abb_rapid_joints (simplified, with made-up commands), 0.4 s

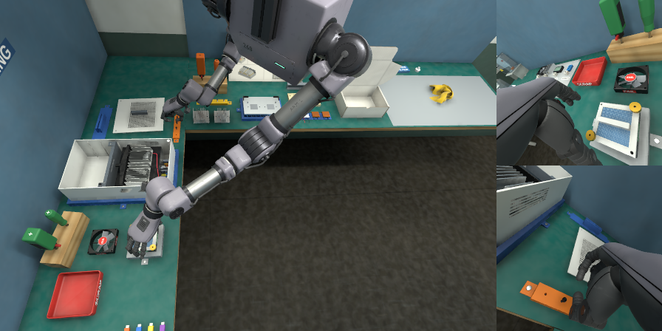R joints -44 12 104 -34 -46 84, 180 -404 72, 1 0 -100, 60 -80 0, 8, tips 15 30 108, 22 63 110, 5 44 74, -11 40 66, -27 38 59. L joints 33 -17 49 156 48 -165, 633 -22 150, 0 0 -100, -100 0 0, 96, tips 15 12 123, 26 -105 124, 5 -106 125, -16 -106 122, -40 -102 103. Torso joints 703. Base. Camera 680 378 1067, -46 -29 -84, -63 77 8
T_ROB_R: MoveAbsJ [-43.8,12.1,103.6,-34.1,-46.2,84.5], v10, fine, tool0;
T_ROB_R: g_MoveTo 8.4;
T_ROB_R: Set_thumb [15.2,29.9,108.4];
T_ROB_R: Set_index [22.3,63.0,110.0];
T_ROB_R: Set_middle [5.0,43.6,74.0];
T_ROB_R: Set_ring [-11.3,40.3,65.5];
T_ROB_R: Set_little [-27.0,37.6,59.2];
T_ROB_L: MoveAbsJ [33.2,-17.3,49.2,156.3,47.8,-164.7], v10, fine, tool0;
T_ROB_L: g_MoveTo 96.0;
T_ROB_L: Set_thumb [15.0,12.0,123.1];
T_ROB_L: Set_index [25.9,-105.4,124.4];
T_ROB_L: Set_middle [5.0,-106.2,125.3];
T_ROB_L: Set_ring [-16.1,-106.4,121.7];
T_ROB_L: Set_little [-39.7,-102.0,103.2];
Set_torso [702.8];
Set_base [0.0,0.0,0.0];

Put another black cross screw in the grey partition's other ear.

T_ROB_R: MoveAbsJ [-42.8,11.3,99.9,-36.3,-45.0,88.2], v50, fine, tool0;
T_ROB_R: g_MoveTo 8.7;
T_ROB_R: Set_thumb [15.3,29.6,108.4];
T_ROB_R: Set_index [22.6,63.1,110.0];
T_ROB_R: Set_middle [5.0,43.6,74.1];
T_ROB_R: Set_ring [-11.5,40.1,65.1];
T_ROB_R: Set_little [-27.1,37.5,59.3];
Set_base [0.1,0.0,0.0];
